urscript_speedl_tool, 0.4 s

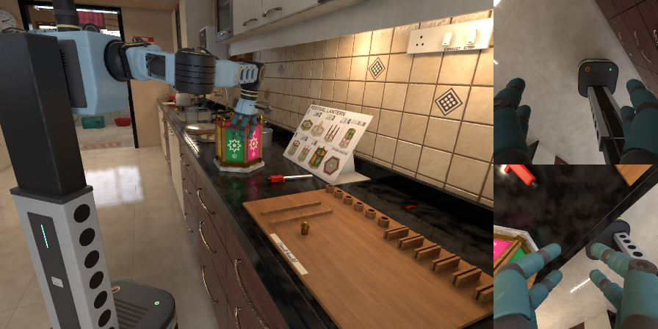R -15 213 945, -16 99 7, -44 -1 -90, 33, tips 19 -24 131, 19 25 131, -19 25 131, -19 -25 131. L -677 56 1299, 0 100 0, 95 0 -32, 112, tips 19 66 131, 19 -66 131, -19 -66 131, -19 66 131. Base. Camera 415, 0 32 95, 100 -1 0

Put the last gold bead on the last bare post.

speedl(in_tool([0.225, 0.139, 0.065, 0.05, 0.11, 0.37]), a=5) # right
rq_move(179) # right
set_thumb([0.000, 0.000, 0.000]) # right
set_index([0.000, 0.000, 0.000]) # right
set_middle([0.000, 0.000, 0.000]) # right
set_ring([0.000, 0.000, 0.000]) # right
speedl(in_tool([0.000, 0.000, 0.000, 0.00, 0.00, 0.00]), a=5) # left
rq_move(0) # left
set_thumb([0.000, 0.000, 0.000]) # left
set_index([0.000, 0.000, 0.000]) # left
set_middle([0.000, 0.000, 0.000]) # left
set_ring([0.000, 0.000, 0.000]) # left
set_base([0.000, 0.000, 0.000])
